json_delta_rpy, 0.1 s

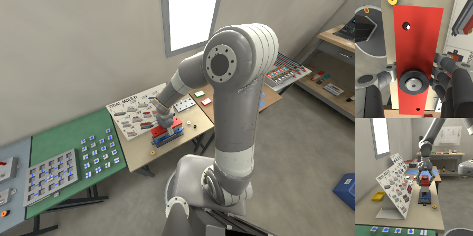R 352 302 132, 0 1 -100, 77 64 1, 52, tips 0 -38 175, 30 36 178, 0 36 178, -30 36 178. Base. Camera 9 169 859, 51 9 -85, 17 -99 0

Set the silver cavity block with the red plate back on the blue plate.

{"arm": {"grip": 0.24}}
